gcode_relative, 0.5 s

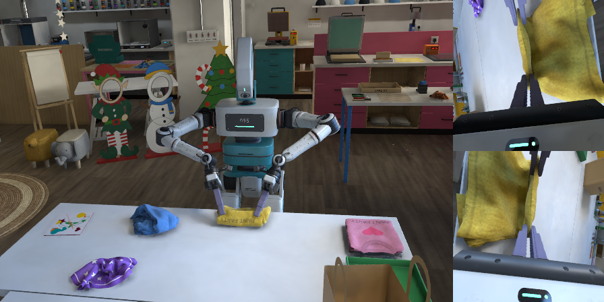R 628 -29 816, 62 35 -70, 74 2 67, 8. L 622 124 816, 64 -31 -70, -74 -2 -67, 7. Base. Camera 2219 349 1725, -91 -20 -35, -20 98 -4

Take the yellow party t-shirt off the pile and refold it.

T1 G91 G1 X-11.4 Y0.2 Z1.6 A0.0 B0.0 C0.0 S6.3
T2 G91 G1 X-12.0 Y0.1 Z1.5 A0.0 B0.0 C0.0 S4.1
